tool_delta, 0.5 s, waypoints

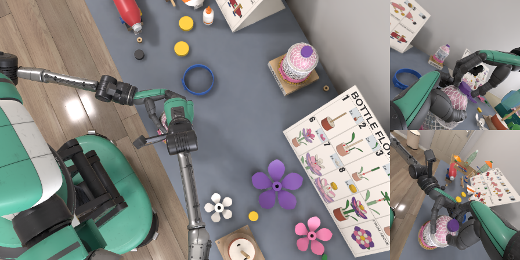R -60 1201 261, 0 100 0, -13 0 99, 42, tips 15 19 124, 24 75 126, 6 76 125, -10 41 66, -21 39 59. L -59 1240 264, 60 18 -78, -80 10 -60, 62, tips 16 -5 125, 21 -80 125, 4 -85 125, -13 -91 122, -27 -85 109. Base. Camera 1370, 0 98 19, 100 0 0

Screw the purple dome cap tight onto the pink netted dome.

R499502500499500390500t500500500i500500500m500501500r500500499l500500500 L500500500500500500485t499478499i499506500m500506499r500503500l501502500 B500500500
